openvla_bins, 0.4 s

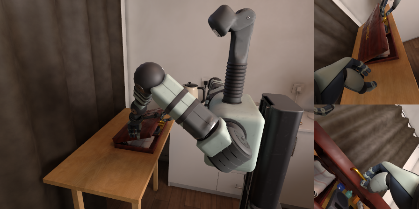R 33 93 1241, -78 48 40, -57 -81 -14, 0, tips 13 35 103, 18 45 104, 4 47 104, -11 48 102. L -100 158 971, 4 96 26, 43 22 -88, 26, tips 12 -20 104, 18 -59 106, 3 -59 105, -11 -59 102. Base. Camera 637, 1 -94 -34

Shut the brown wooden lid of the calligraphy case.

138 162 137 131 124 140 0 128 128 128 128 128 128 128 128 128 128 128 128 128 128 128 128 128 128 83 128 128 128 128 128 128 128 128 128 128 128 128 128 128 128
